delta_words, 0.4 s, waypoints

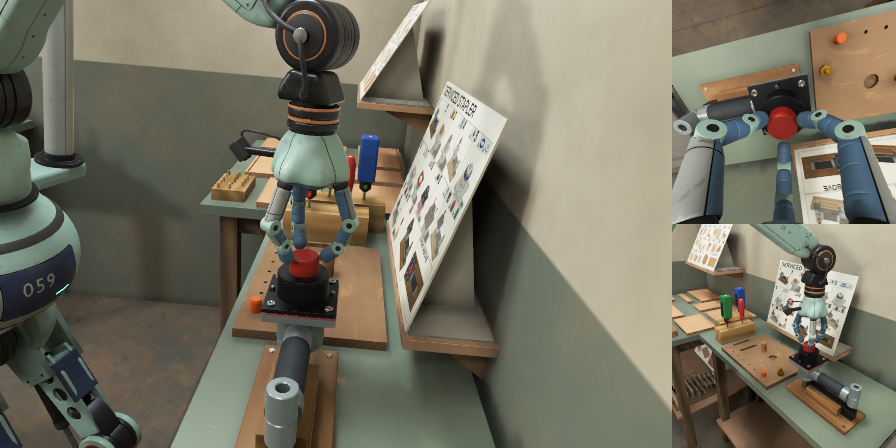R -17 267 588, 0 100 0, 70 0 72, 39, tips 0 -29 146, 23 12 146, -24 14 146. Base. Camera 466, 3 37 93, 100 -8 0

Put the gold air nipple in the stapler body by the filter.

R left 9 up 7 away 42 cw 4 open 4t500501500i502501501m499500501 B500500500
